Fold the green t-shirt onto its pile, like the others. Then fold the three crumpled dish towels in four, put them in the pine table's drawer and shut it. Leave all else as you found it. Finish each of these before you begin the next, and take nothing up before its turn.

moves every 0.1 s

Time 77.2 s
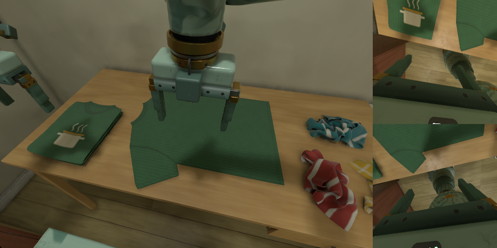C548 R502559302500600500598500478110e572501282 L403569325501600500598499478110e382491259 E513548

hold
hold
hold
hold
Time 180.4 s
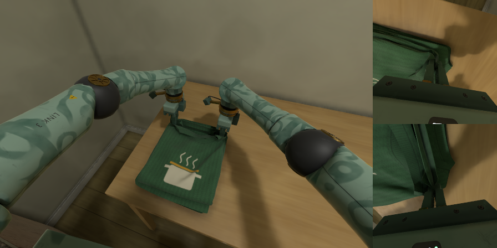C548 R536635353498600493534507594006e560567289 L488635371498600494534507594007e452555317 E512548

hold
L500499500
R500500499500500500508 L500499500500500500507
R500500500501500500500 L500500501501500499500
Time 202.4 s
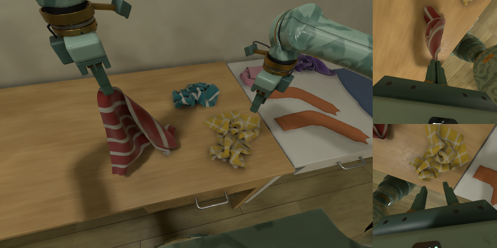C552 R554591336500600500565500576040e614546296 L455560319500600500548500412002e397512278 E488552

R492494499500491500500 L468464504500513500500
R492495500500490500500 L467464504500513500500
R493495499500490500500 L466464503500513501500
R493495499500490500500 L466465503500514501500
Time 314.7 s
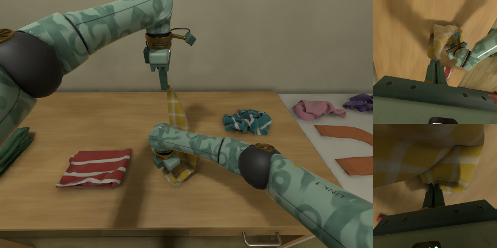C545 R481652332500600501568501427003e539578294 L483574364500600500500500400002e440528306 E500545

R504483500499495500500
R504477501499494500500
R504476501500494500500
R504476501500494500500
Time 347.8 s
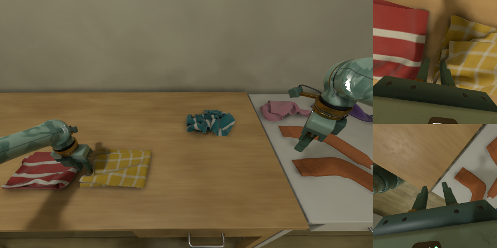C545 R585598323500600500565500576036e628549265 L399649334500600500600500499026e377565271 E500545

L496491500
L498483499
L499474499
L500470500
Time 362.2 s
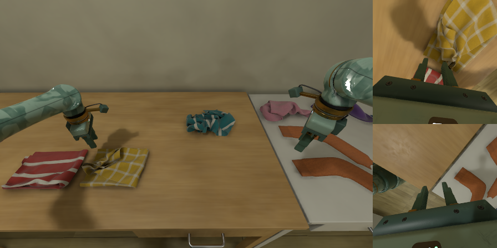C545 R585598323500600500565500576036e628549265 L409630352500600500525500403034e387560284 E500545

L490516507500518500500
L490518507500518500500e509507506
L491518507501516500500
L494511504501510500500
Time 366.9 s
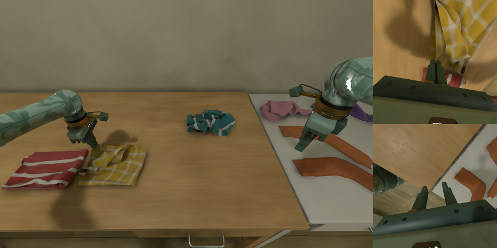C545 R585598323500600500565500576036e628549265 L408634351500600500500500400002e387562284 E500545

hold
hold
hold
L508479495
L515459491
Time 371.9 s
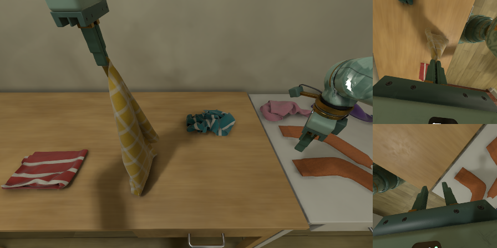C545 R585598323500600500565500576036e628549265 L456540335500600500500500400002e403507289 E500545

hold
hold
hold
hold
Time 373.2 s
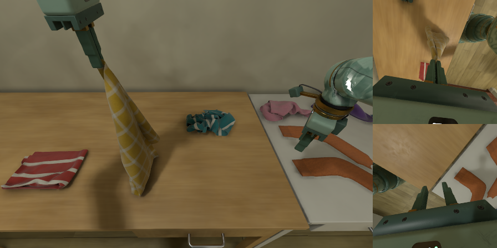C545 R585598323500600500565500576036e628549265 L452542334500600500500500400002e400508289 E500545

L484511497
L485512498
L486513498
L487516497
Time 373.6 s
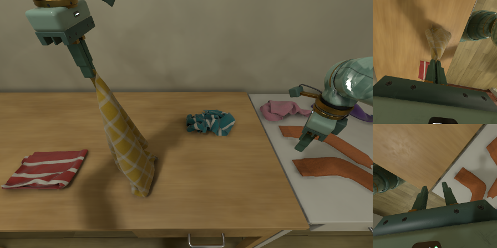C545 R585598323500600500565500576036e628549265 L446548334500600500500500400002e394512287 E500545

L487518496
L488521497
L489524497
L490528496
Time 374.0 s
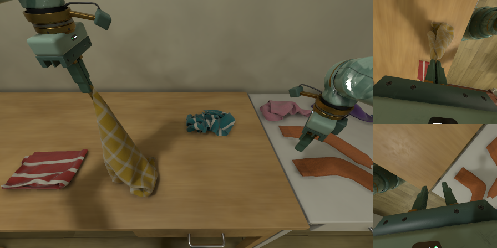C545 R585598323500600500565500576036e628549265 L441556333500600500500500400002e389519285 E500545

L490531496
L491533496
L492532496
L495520497
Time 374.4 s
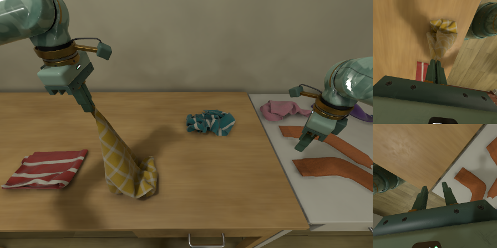C545 R585598323500600500565500576036e628549265 L437571331500600500500500400002e384527283 E500545

L498507499
hold
hold
hold
hold
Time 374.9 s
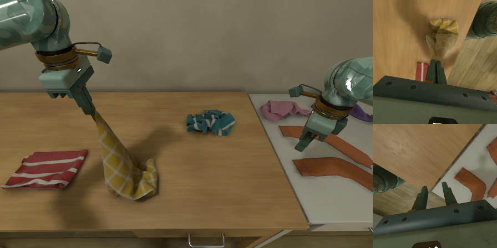C545 R585598323500600500565500576036e628549265 L437572331500600500500500400002e383529283 E500545

B500501500
B500509500
B500522500
B500534500
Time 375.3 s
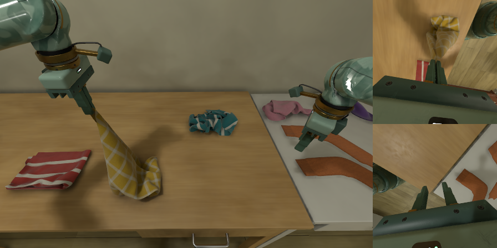C545 R584598323500600500565500576036e629549265 L437571331500600500500500400002e384529283 E500545

B500541500
B500543500
B500538500
B500527500
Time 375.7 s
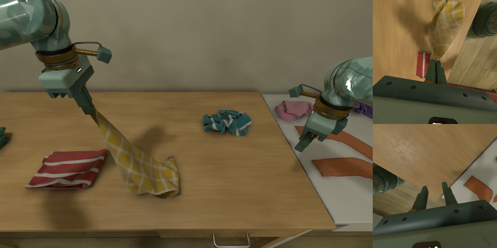C545 R585597323501600500565500576036e630549265 L437572331501600500500500400002e386529283 E500545

B500514500
hold
hold
hold
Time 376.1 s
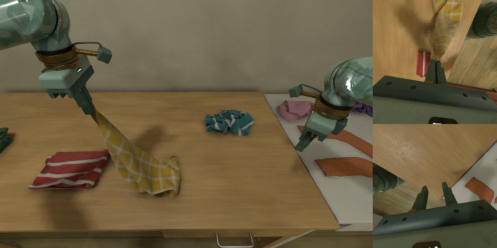C545 R585598323500600500565500576036e627549265 L437572331500600500500500400002e383529283 E500545

hold
hold
hold
hold
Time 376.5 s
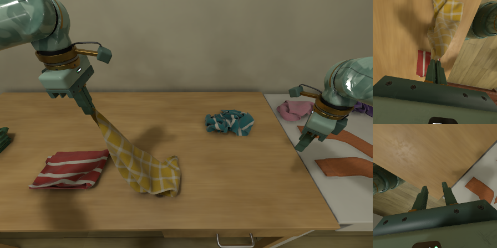C545 R585598323500600500565500576036e628549265 L437572331500600500500500400002e383529283 E500545

hold
hold
R480506505500495500500
R461512510500489500500
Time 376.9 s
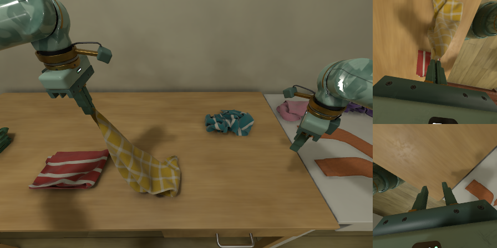C545 R579600324500600500561500580036e626550267 L437572331500600500500500400002e383529283 E500545

R452515512500487500500
R452514512500487500500
R453514511500487500500
R454514510500487500500
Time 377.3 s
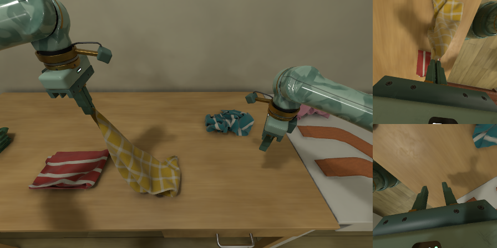C545 R559606330501600499544500590036e615555281 L437572331500600500500500400002e383529283 E500545

R455515510501488500500
R456515510501488501500
R458515509500489501500
R459514509500490500500
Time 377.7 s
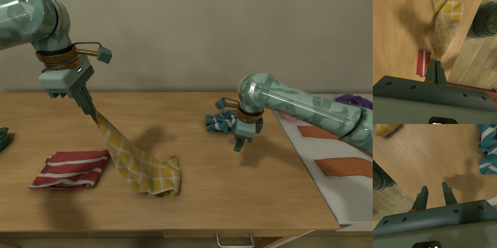C545 R541612334500600499528501596036e601561291 L437572331500600500500500400002e384529283 E500545

R461514508501490500500
R462514507501490501500
R463514507501490501500e466515509
R464514507501491500500e465515508
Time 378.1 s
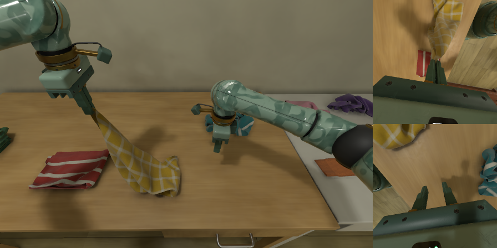C545 R525618337500600499514501599036e587566297 L437572331500600500500500400002e383529283 E500545

R465515507501491500500
R466514507501491500500
R466513506500491501500
R467514506500492501500
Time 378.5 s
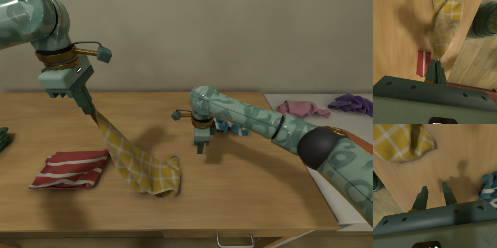C545 R510624340500600499501501600036e571570299 L437571331500600500500500400002e384529283 E500545

R468514506501492500500
R470513505501493500500
R471513505501493500500
R472514505501493501500
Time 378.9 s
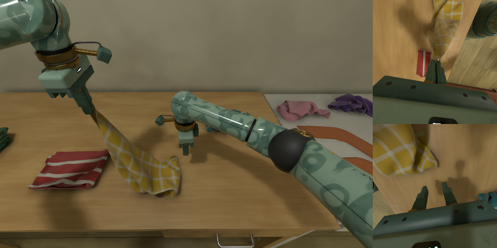C545 R497630343501600499490501599036e556572299 L437571331500600500500500400002e384529283 E500545

R473514504501493501500
R475512503501494500500
R485507502
R495502501
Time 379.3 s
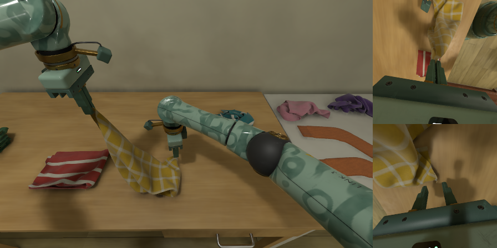C545 R489635344501600500483501599036e544572298 L437572331500600500500500400002e384529283 E500545

hold
hold
hold
hold
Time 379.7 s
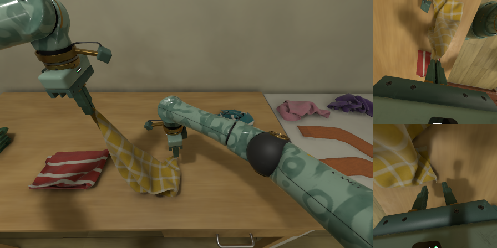C545 R489635344500600500483500599036e544572298 L437572331500600500500500400002e384529283 E500545

hold
R499507500500501500500
R498515500500503500500
R498519499500504500500
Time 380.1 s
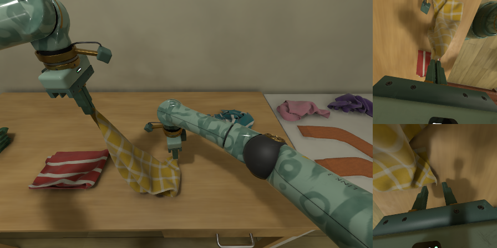C545 R488639344500600500486500599036e542573297 L437572331500600500500500400002e384529283 E500545

R499519499500504500500
R498518499500504500500
R498517500501504500497
R498518500501504500500
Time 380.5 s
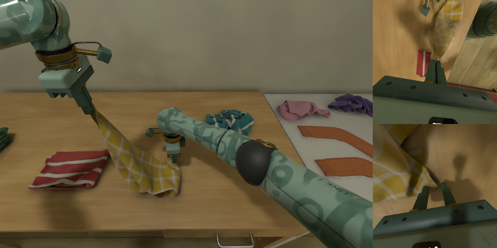C545 R487647344500600500492500600033e537575294 L437572331500600500500500400002e384529283 E500545

R498517499500504500500
R499510499
R500503500
R500500500
hold
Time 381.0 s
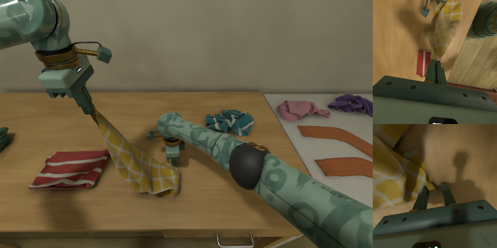C545 R487651344500600500495500600033e533575293 L437571331500600500500500400002e384529283 E500545

hold
hold
R500499500500500500492
hold
hold
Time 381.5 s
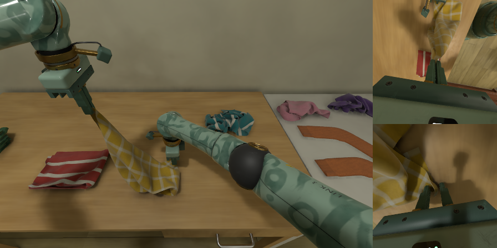C545 R487650344500600500495500600025e533575293 L437572331500600500500500400002e384529283 E500545

hold
R500500499501500500492
hold
hold
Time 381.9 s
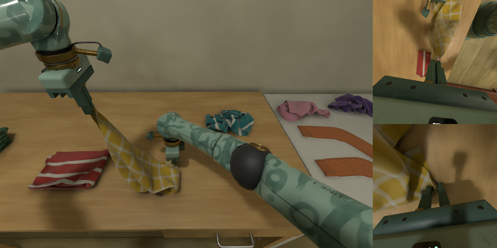C545 R487650344501600500495500600017e534576293 L437572331500600500500500400002e384529283 E500545

hold
R500500500500500500493
hold
R500499500500500500497
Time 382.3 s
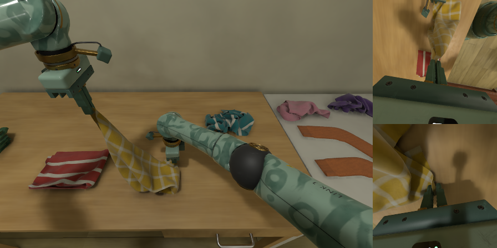C545 R487651344501600500495500600003e534576293 L437572331500600500500500400002e384529283 E500545

hold
hold
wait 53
R502490500500501500500
R504480500
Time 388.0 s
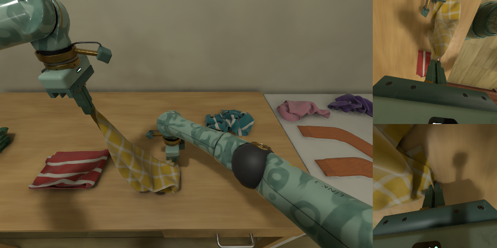C545 R487648344501600500495500600003e535576293 L437572331500600500500500400002e384529283 E500545

R505475500
R504475499499501501500
R504475499
R504477500500501500500
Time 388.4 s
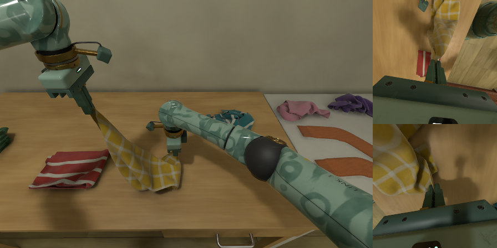C545 R489637344500600500496500600003e543574296 L437572331500600500500500400002e384529283 E500545

R503486500
R501495499
hold
hold
hold
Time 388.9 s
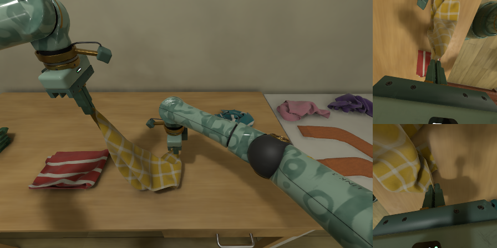C545 R489635344500600500497500600003e544573297 L437572331500600500500500400002e384529283 E500545

R510484501 L500496503
R520469502500501500500e527488510 L499493507
R525463502 L499492509
R525464501499501500500 L498493508
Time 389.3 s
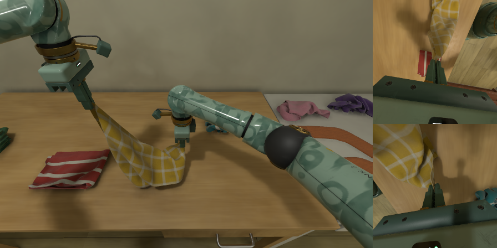C545 R497623345500600501498499600003e553570300 L436569334500600500500500400002e385528284 E500545

R524464502499501500500 L497493508
R523464502 L497493508
R523466502499501500500 L498493509
R523466502 L499494508
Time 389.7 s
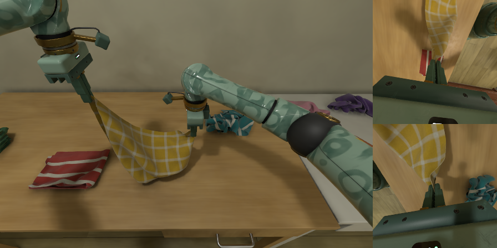C545 R507609346500600500499500600003e564563303 L435566338500600500500500400002e387526285 E500545

R522467502500501499500 L499494508
R521467502500501499500 L498494508
R521468502 L498494508
R521469503 L498495508
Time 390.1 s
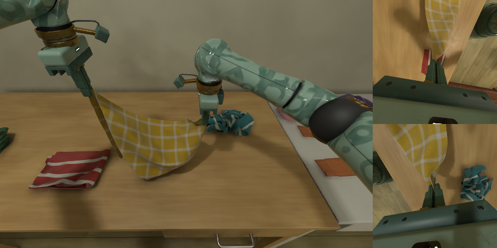C545 R515597347500600501500499600003e572554304 L435565341500600500500500400002e389525287 E500545

R520471503 L499496508
R520471503 L499496507
R519472502 L498496507
R519472502 L498495507
